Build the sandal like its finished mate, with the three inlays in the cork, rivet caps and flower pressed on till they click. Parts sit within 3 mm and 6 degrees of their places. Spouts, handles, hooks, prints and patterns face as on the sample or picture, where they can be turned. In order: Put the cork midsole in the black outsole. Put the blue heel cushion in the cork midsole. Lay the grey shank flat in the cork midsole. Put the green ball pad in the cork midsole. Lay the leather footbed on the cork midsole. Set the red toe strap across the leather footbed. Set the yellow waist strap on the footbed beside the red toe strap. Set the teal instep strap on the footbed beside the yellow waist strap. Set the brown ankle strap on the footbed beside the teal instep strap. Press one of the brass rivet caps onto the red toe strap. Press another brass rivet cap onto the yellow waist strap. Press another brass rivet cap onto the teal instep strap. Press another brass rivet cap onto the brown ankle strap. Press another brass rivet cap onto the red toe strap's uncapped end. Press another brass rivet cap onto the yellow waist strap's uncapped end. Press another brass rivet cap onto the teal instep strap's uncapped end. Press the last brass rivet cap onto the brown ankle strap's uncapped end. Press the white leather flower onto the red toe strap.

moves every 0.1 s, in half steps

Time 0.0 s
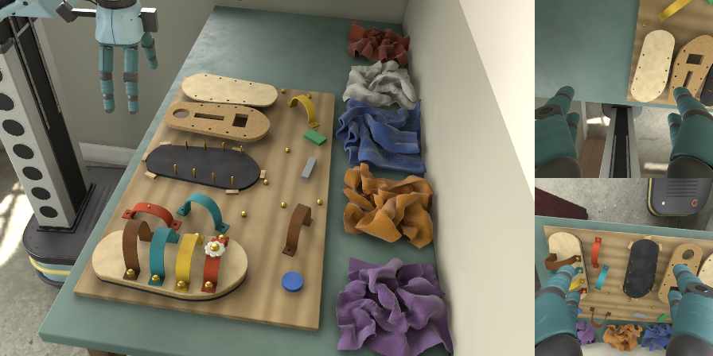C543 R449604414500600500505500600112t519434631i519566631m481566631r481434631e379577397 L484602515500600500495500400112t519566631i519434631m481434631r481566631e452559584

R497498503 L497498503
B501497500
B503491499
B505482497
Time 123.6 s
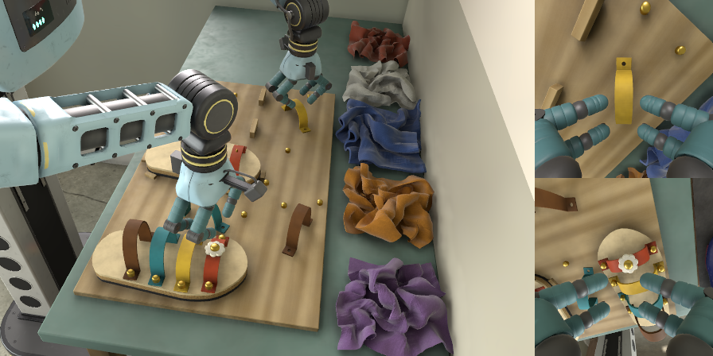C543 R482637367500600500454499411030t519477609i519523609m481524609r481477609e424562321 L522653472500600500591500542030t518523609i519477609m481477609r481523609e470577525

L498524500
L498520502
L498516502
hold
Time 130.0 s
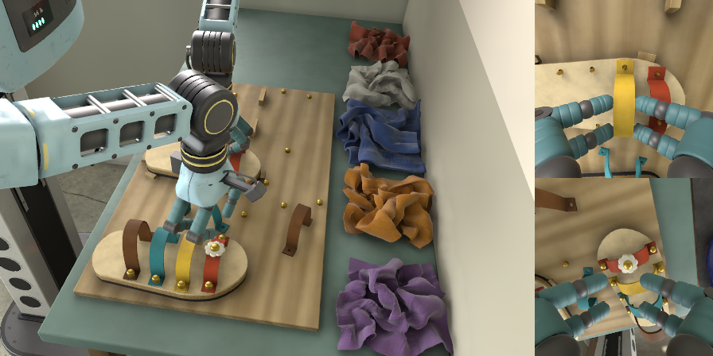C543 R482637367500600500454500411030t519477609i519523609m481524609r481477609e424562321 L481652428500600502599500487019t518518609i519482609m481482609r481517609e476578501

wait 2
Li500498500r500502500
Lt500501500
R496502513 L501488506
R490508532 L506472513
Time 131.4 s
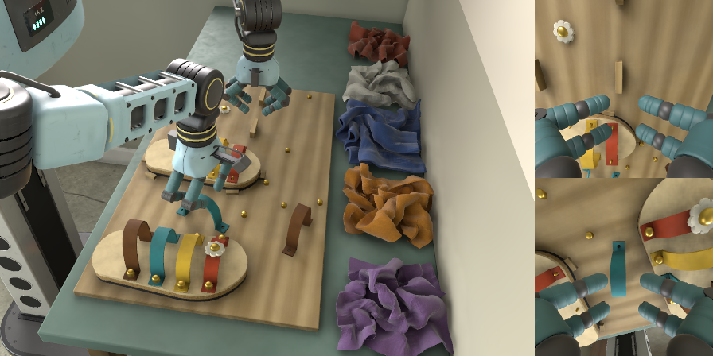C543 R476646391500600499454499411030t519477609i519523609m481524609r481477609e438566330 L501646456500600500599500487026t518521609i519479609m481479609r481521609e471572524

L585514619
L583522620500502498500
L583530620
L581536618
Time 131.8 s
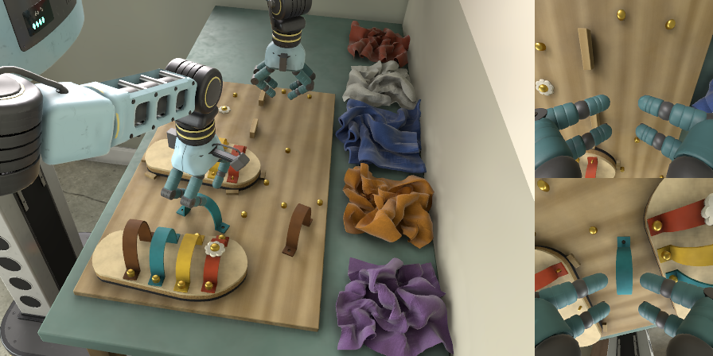C543 R476647392500600499454499411030t519477609i519523609m481524609r481477609e439565331 L515649475499600500599500486026t518521609i519479609m481479609r481521609e467573532

L578538614
L573536607
L563532592
L551526574
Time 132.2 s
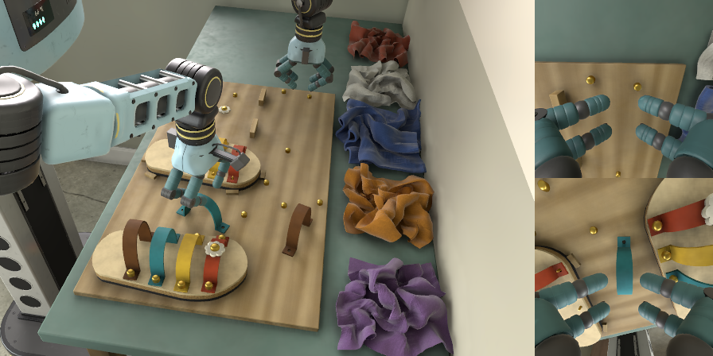C543 R476647392500600500454499411030t519477609i519523609m481524609r481477609e439565331 L527655493499600499599501486026t518521609i519479609m481479609r481521609e466576533

L535518552
hold
L508504511
hold
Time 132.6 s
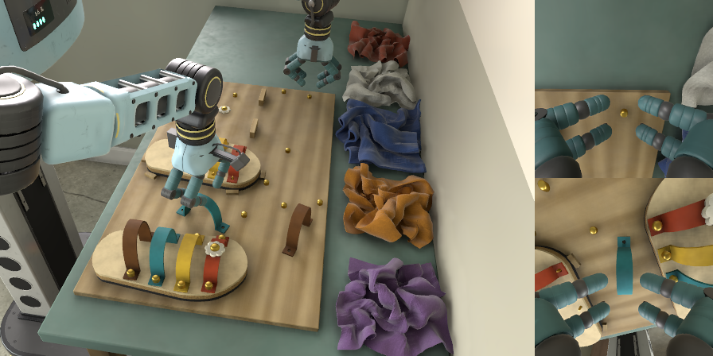C543 R476647392500600500454499411030t519477609i519523609m481524609r481477609e439565331 L532657500500600500599500486026t518521609i519479609m481479609r481521609e467577532

hold
hold
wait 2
L497498496
hold
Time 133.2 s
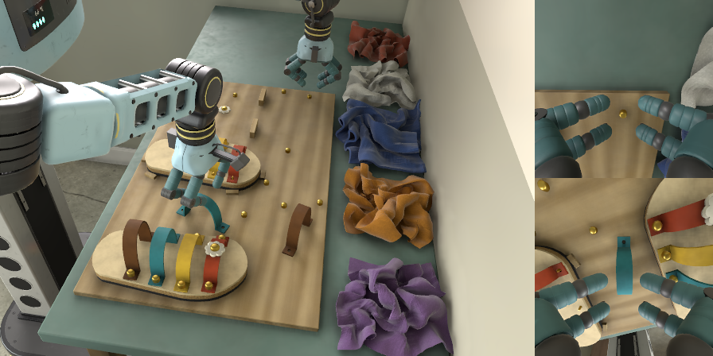C543 R476647392500600500454499411030t519477609i519523609m481524609r481477609e439565331 L532657500500600500599500486026t518521609i519479609m481479609r481521609e467578532

L497498496
hold
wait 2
R496508499 Lt500499500i500502500m500501500r500498500
R495516497502498498500 Lt500498499i500504498m500504498r500496498
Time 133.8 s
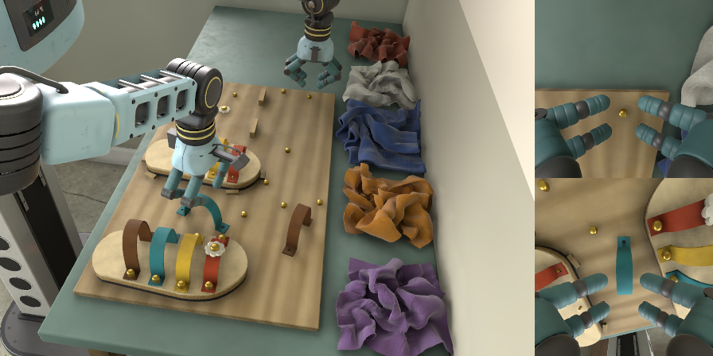C543 R476647392500600500454499411030t519477609i519523609m481524609r481477609e439565331 L532657499500600500599500486026t518521609i519479609m481479609r481521609e467578532

R495524497 Lt500499500i500501500m500501500r500499500
R498526498 Lt500498499i500503498m500503498r500497498
R498526500 Lt500500501i500500501m500500501r500499500
R498526500500500500500 Lt500498499i500503499m500503499r500497499
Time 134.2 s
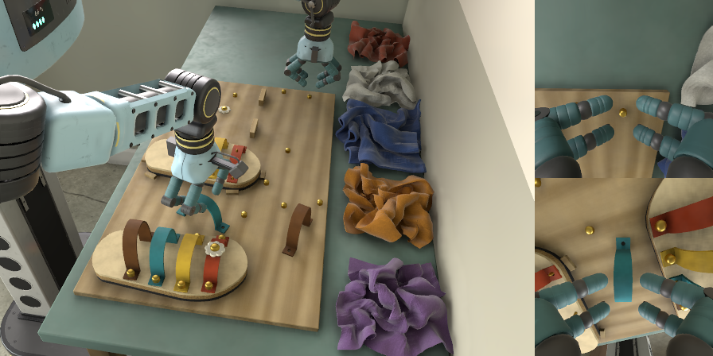C543 R476651392500600500455500411030t519477609i519523609m481524609r481477609e439567331 L532657499500600500599500486021t518519608i519482608m481482608r481518608e467578532

R498522500 Lt500501501i500499501m500499501r500501501
R498516498 Lt500499500i500502500m500502500r500499500
Lt500501501i500499501m500499501r500501501
Lt500499500i500502500m500502500r500498500
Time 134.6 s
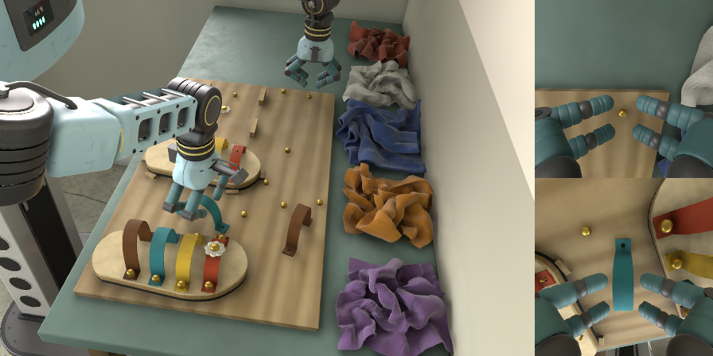C543 R476654392500600500455500411030t519477609i519523609m481524609r481477609e439569332 L532657499500600500599500486020t518519609i519483608m481483608r481517608e467578532

Li500499501m500499501r500501501
R498500500
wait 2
Rt500511500i500489500m500488500r500511500
Rt500502499i500498499m500498499r500503499
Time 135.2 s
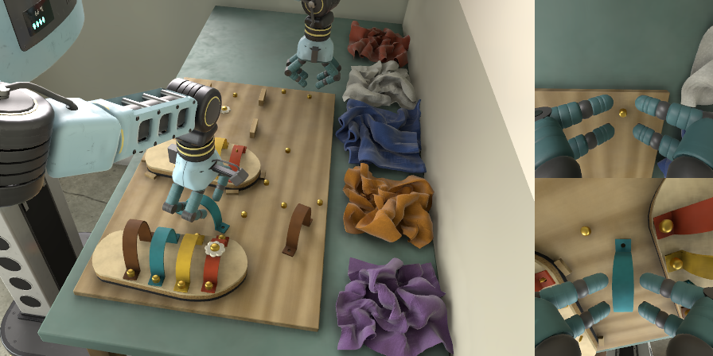C543 R476655392500600500455500411026t519479609i519521609m481522609r481478609e439569332 L532657499500600500599500486020t518518609i519482609m481482609r481518609e467578532

Rt500503500i500497500m500497500r500504500
Rt500505500i500495500m500495500r500505500
Rt500505500i500496500m500496500r500505500
Rt500503500i500498500m500498500r500505500
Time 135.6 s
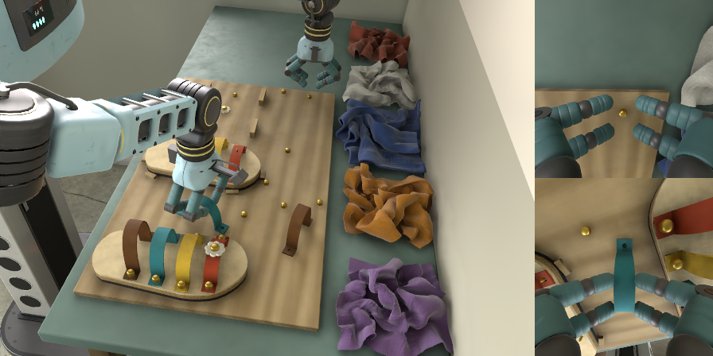C543 R476655392500600500455500411017t519485610i519517609m481517609r481484610e439569332 L532657499500600500599500486020t518518609i519482609m481482609r481518609e467578532

Rt500501498i500498498m500498498r500502498
Rt500502497i500495496m500496496r500504496
Rt500504496i500492495m500493495r500506495
Rt500504497i500493496m500494496
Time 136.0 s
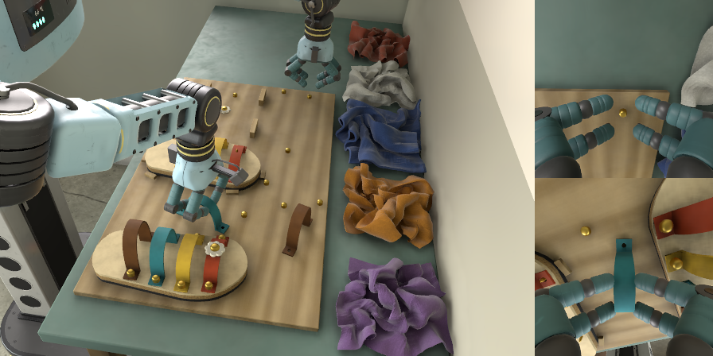C543 R476655392500600500455500411016t519485608i519517608m481517608r481485609e439569332 L532657499500600500599500486020t518518609i519482609m481482609r481518609e467578532

R498488500500502500500t500503498i500494497m500494497
R498470502500504500500
R498456512500516500500
R494452529500536500500
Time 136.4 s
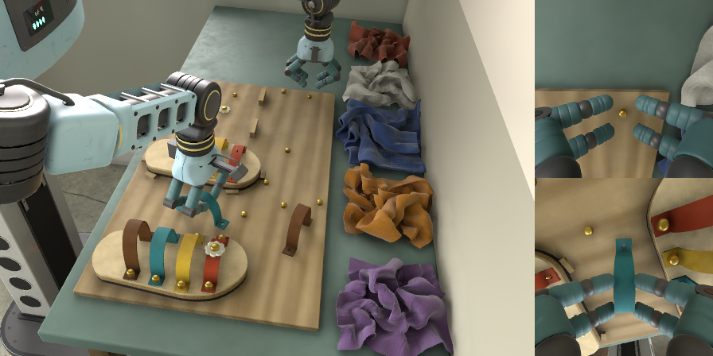C543 R476651393500600500452500412016t519485608i519517608m481517608r481485608e439568331 L532657499500600500599500486020t518518609i519482609m481482609r481518609e467578532

R493456549500554500500
R489462564500566500500
R488470576500574500500e541488545
R487478581500576500500
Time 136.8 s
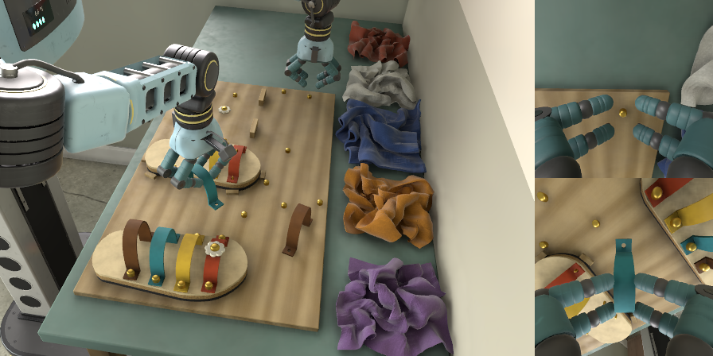C543 R475645402500600500426500432016t519485608i519516608m481517608r481485608e443566336 L532657499500600500599500486020t518518609i519482609m481482609r481518609e467578532

R487486585500578500500
R485494585502578500500
R485502585502578500500
R487508585502578500500
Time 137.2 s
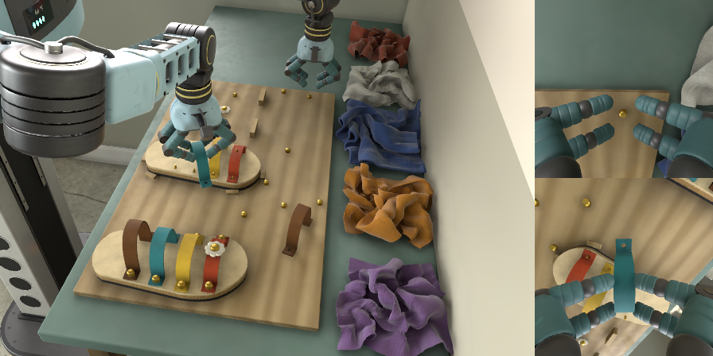C543 R473643416500600500405500470016t519485608i519516608m481517608r481485608e451566346 L532657499500600500599500486020t518518609i519482609m481482609r481518609e467577532

R487510581500574500500
R488512572500568500500
R489510554502552500500
R492506531502532500500
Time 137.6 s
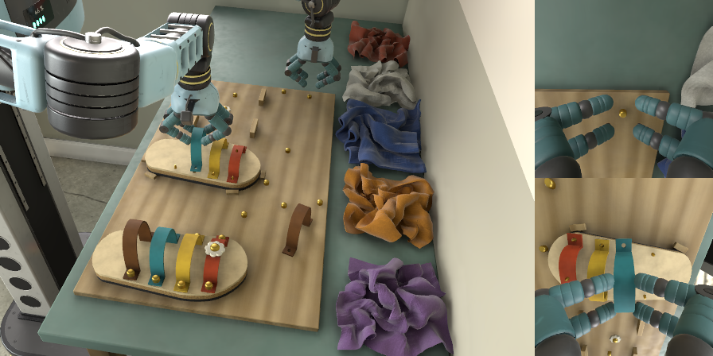C543 R471645428500600499400500508016t519485608i519516608m481517608r481485608e456569356 L532658499500600500599500486020t518518609i519482609m481482609r481518609e467577532

R496502513
hold
hold
hold
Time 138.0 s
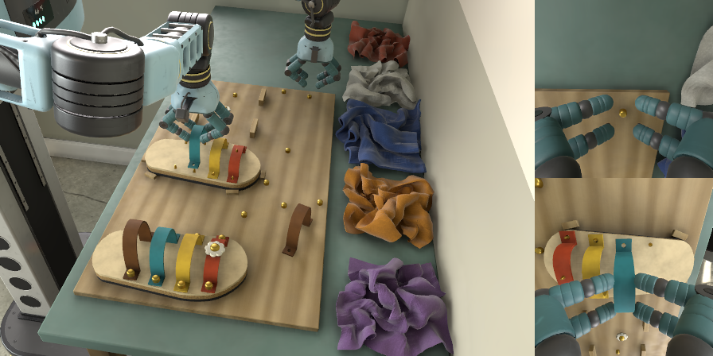C543 R471646429500600500401500515016t519485608i519516608m481517608r481485608e456570357 L532657499500600500599500486020t518518609i519482609m481482609r481518609e467577532

R498504498
R499508496502500500500
R499510494
R499510496
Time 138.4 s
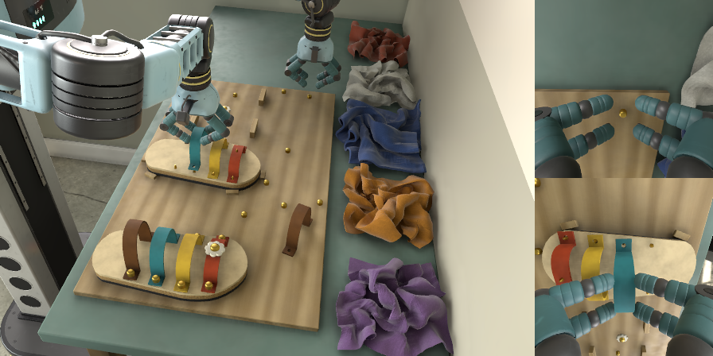C543 R471647429500600501401500515016t519485608i519516608m481517608r481485608e456570357 L532657499500600500599500486020t518518609i519482609m481482609r481518609e467577532

R497510496
R498512498
R498512498
R498510498
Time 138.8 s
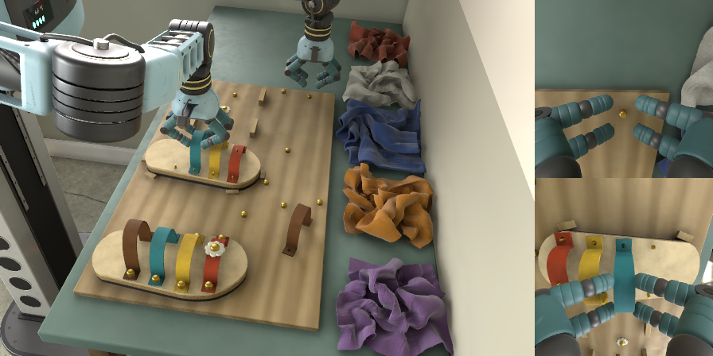C543 R471649429500600501401500515016t519485608i519516608m481517608r481485608e456571357 L532657499500600500599500486020t518518609i519482609m481482609r481518609e467577532

hold
hold
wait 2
Rt500501499i500497498m500497498r500503498
R498500498t500500501i500500501m500500499r500501500
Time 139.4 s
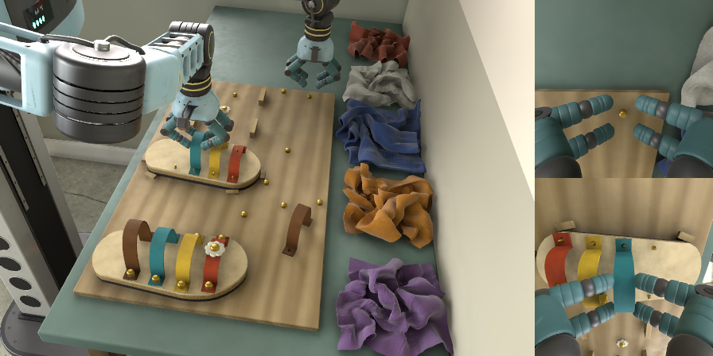C543 R471649429500600501401500515016t519484608i519517608m481517608r481484608e456572357 L532657499500600500599500486020t518518609i519482609m481482609r481518609e467577532

Rt500498500i500502500m500502500r500498500
Rt500496500i500504500m500504500r500496500
Rt500494500i500506500m500506501r500493500
Rt500494500r500493500
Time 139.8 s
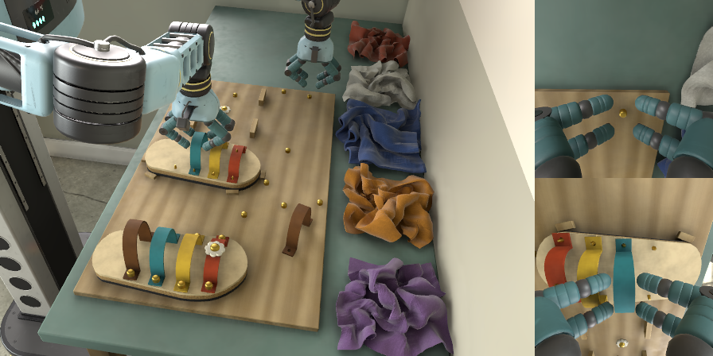C543 R471650429500600501401500515026t519479609i519521609m481522609r481479609e456572357 L532657499500600500599500486020t518518609i519482609m481482609r481518609e467577532

Rr500496500
Rt500499500m500501500
R500488498e500490498
R503472494e499482496
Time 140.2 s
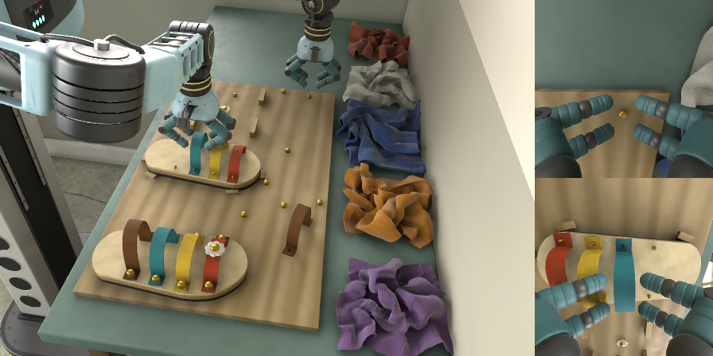C543 R471649429500600501401500515030t519477609i519523609m481523609r481477609e456571357 L532657499500600500599500486020t518518609i519482609m481482609r481518609e467577532

R519460479500504500500e496472484
R544458456500508500500e488476469
R568460434500512500500 L498496498
R582466418500516500500
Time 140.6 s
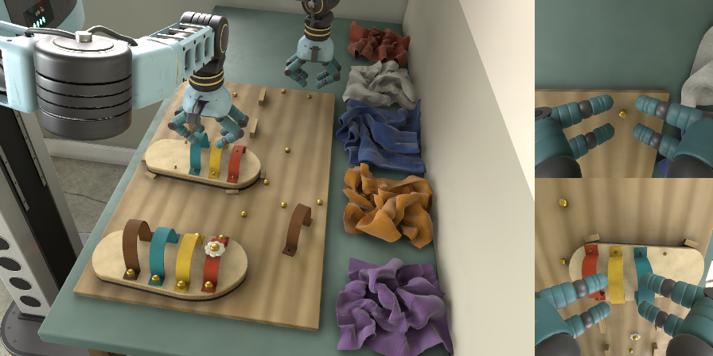C543 R479642422500600501402500519030t519477609i519523609m481523609r481477609e454567353 L532657499500600500599500486020t518518609i519482609m481482609r481518609e467578532

R589474413500516500500
R593482410500516500500
R592490409498516500500
R592498409498518498500
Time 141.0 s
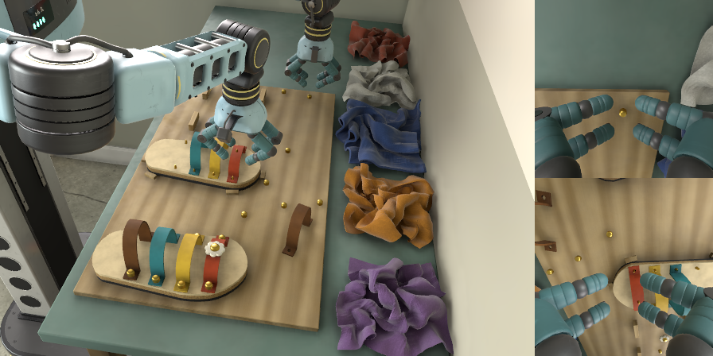C543 R494640408499600501404499528030t519477609i519523609m481523609r481477609e451566347 L532657499500600500599500486020t518518609i519482609m481482609r481518609e467578532

R594506408498518498500
R592512409498518498500
R589518413500516498500
R582520420500514498500
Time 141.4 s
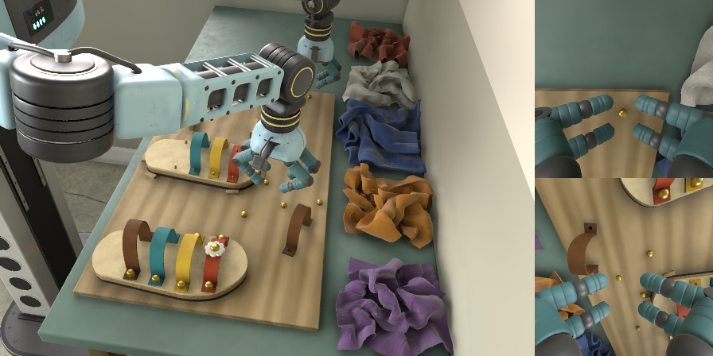C543 R510642393499600501407499537030t519477609i519523609m481523609r481477609e451569346 L532657499500600500599500486020t518518609i519482609m481482609r481518609e467578532

R569518432500512498500
R555516446498510498500
R537512463497508496500
hold
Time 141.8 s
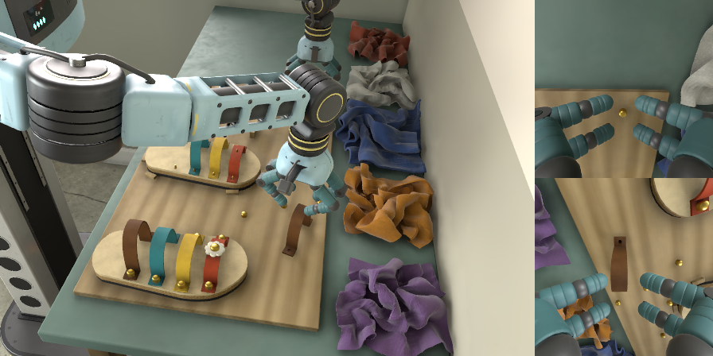C543 R519644385499600500409499542030t519477609i519523609m481523609r481477609e452571349 L532657499500600500599500486020t518518609i519482609m481482609r481518609e467577532

R507502491
hold
hold
hold
R498508500
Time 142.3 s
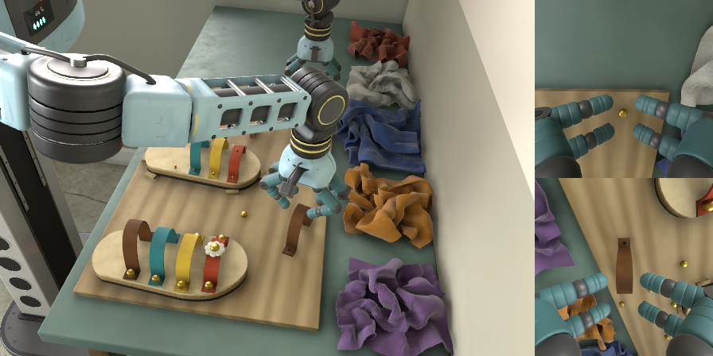C543 R519644384500600500410500543030t519477609i519523609m481523609r481477609e453571349 L532657499500600500599500486020t518518609i519482609m481482609r481518609e467578532

R496518501500498500500
R496524501
R496526501
R498526498
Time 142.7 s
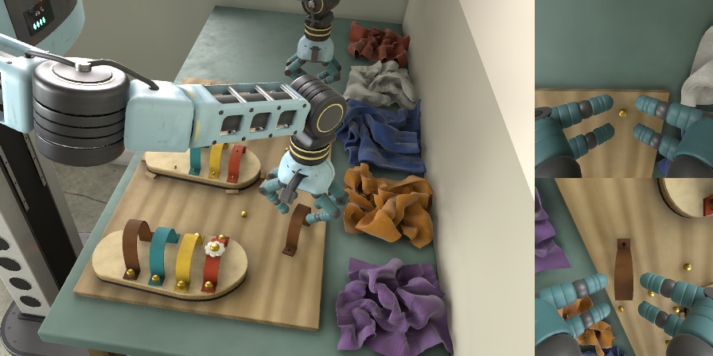C543 R519648384500600500409500542030t519477609i519523609m481523609r481477609e453573350 L532657499500600500599500486020t518518609i519482609m481482609r481518609e467578532

R498526498
R498520498
R498516498
hold
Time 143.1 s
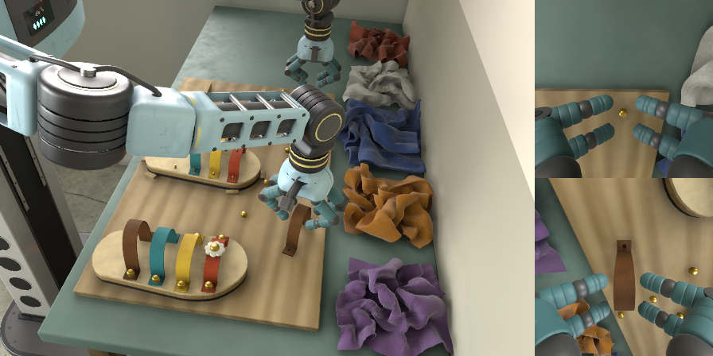C543 R519652384500600500409500542030t519477609i519523609m481523609r481477609e453575351 L532657499500600500599500486020t518518609i519482609m481482609r481518609e467578532

hold
hold
hold
Rt500505500i500494500m500494500r500506500
Rt500504500i500497500m500497500r500503500
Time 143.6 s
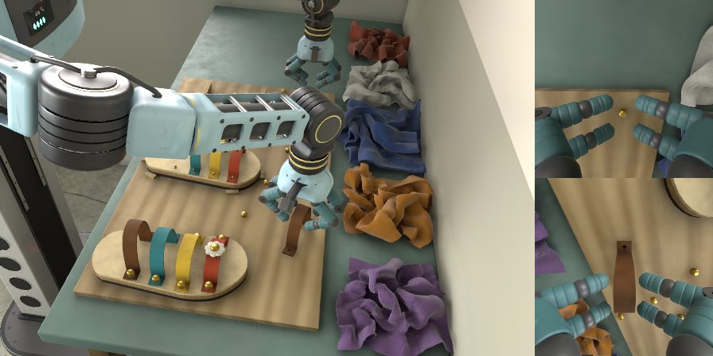C543 R519652384500600500409500542026t519479609i519521609m481521609r481479609e453575351 L532657499500600500599500486020t518518609i519482609m481482609r481518609e467578532

Rt500502499i500496498m500496498r500504498
Rt500505500i500495500m500495500r500505500
hold
Rt500504501i500496501m500496501r500504501
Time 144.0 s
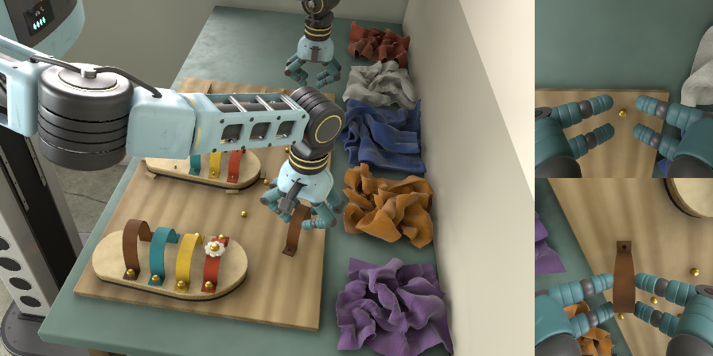C543 R519652384500600500409500542017t519484609i519517609m481517609r481483609e453575351 L532657499500600500599500486020t518518609i519482609m481482609r481518609e467578532

Rt500499500i500499500m500499500r500501500
Rt500501498i500497497m500497497r500503497
Rt500503497i500494496m500495496r500505496
Rm500494496r500506496
R496496501m500495497r500505497
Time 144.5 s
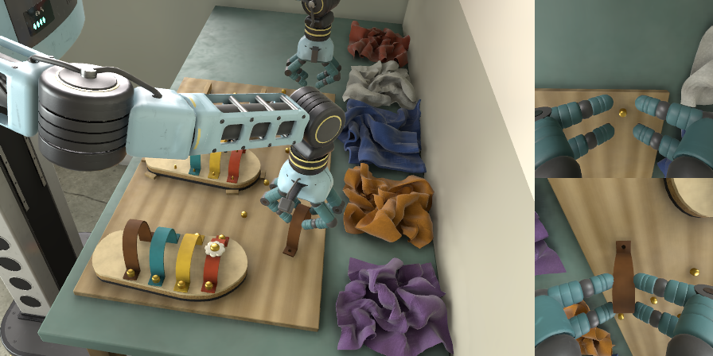C543 R519652384500600500409500542016t519484608i519516608m481516608r481484608e453575351 L532657499500600500599500486020t518518609i519482609m481482609r481518609e467578532

R489478508
R478460515500498500500
R452444535500492500500
R427436557500488500500
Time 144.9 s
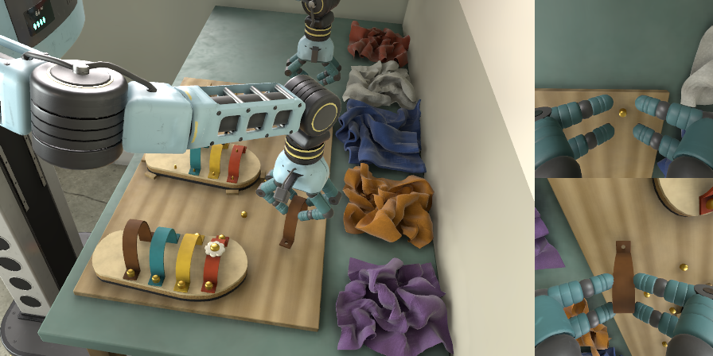C543 R516648386500600500409500541016t519484608i519516608m481516608r481484608e452572348 L532657499500600500599500486020t518518609i519482609m481482609r481518609e467578532

R407434571500486500500e486456472 Le501502496
R396434581500486502500e487454480
R392438584502486502500
R389444586501486504500
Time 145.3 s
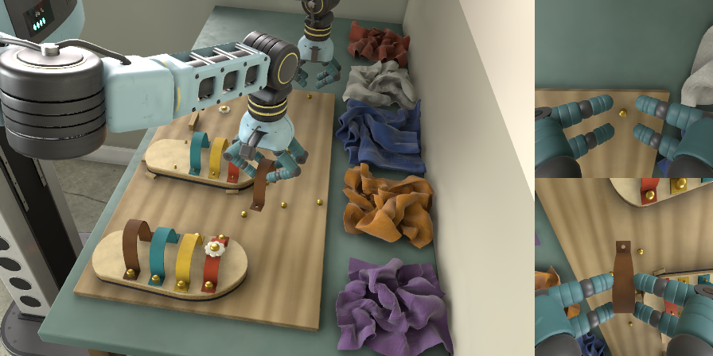C543 R501637399501600500406501534016t519484608i519516608m481516608r481484608e449565344 L532657499500600500599500486020t518518609i519482609m481482609r481518609e467578532

R387452586500484502500
R385460589500484502500
R383468591500484502500
R381476591500484502500
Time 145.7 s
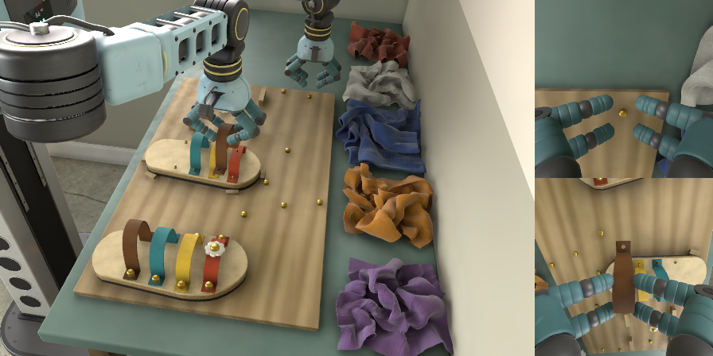C543 R484630413501600500403501526016t519484608i519516608m481516608r481484608e450561345 L532657499500600500599500486020t518518609i519482609m481482609r481518609e467578532

R381490591500484502500
R387508588502484502500
R407540571503486504500
R432566552503490504500
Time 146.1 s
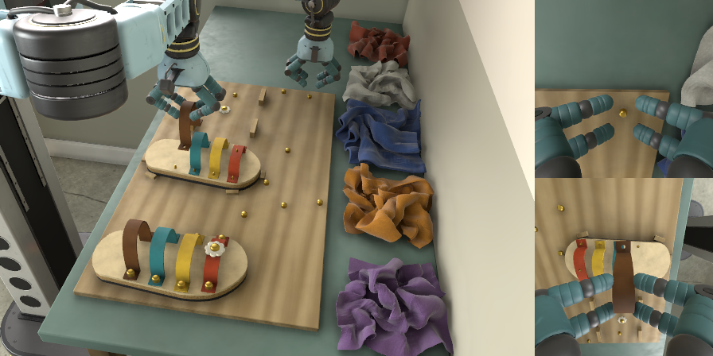C543 R466631427501600500401501517016t519484608i519516608m481516608r481484608e454561353 L532657499500600500599500486020t518518609i519482609m481482609r481518609e467578532

R459576528500494502500
R480570513
R490548503
hold
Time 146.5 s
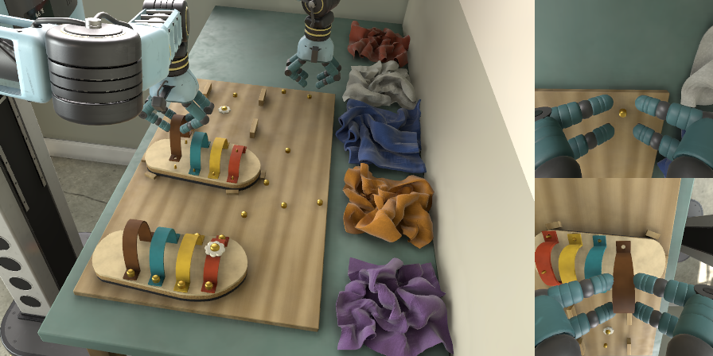C543 R461642431500600499401500515016t519484608i519516608m481516608r481484608e456566358 L532657499500600500599500486020t518518609i519482609m481482609r481518609e467578532

hold
hold
hold
R497502496502500500500
R497506494504500499500
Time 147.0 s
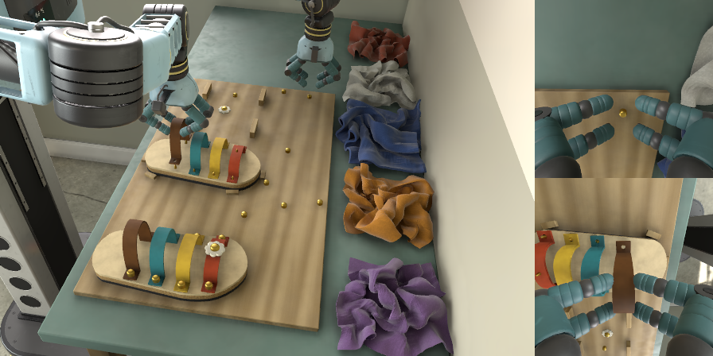C543 R461643431500600500401500515016t519484608i519516608m481516608r481484608e456567358 L532657499500600500599500486020t518518609i519482609m481482609r481518609e467578532

R497510494
R497510494
R497512496
R498512498
